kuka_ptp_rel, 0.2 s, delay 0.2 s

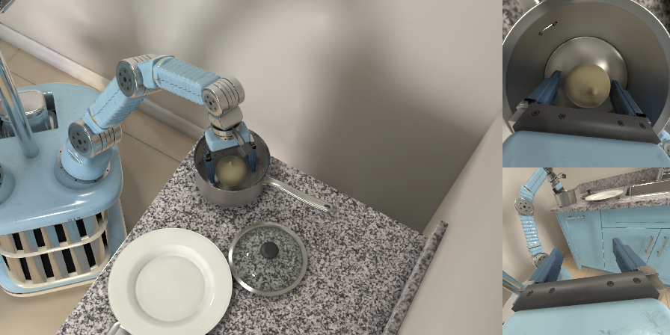R joints 6 -26 -15 110 55 90 88, 311 -232 957, 34 93 -17, 94 -34 -1, 94. L joints 31 5 13 49 -15 100 155, 416 504 940, 31 4 -95, 6 -100 -2, 90. Torso joints 232. Camera 1215 239 2408, -47 18 -86, 26 96 6

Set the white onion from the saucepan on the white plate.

L: PTP_REL {A1 -0.07, A2 0.06, A3 0.03, A4 -0.08, A5 -0.09, A6 0.09, A7 0.09}
L: GRIP(88.5)
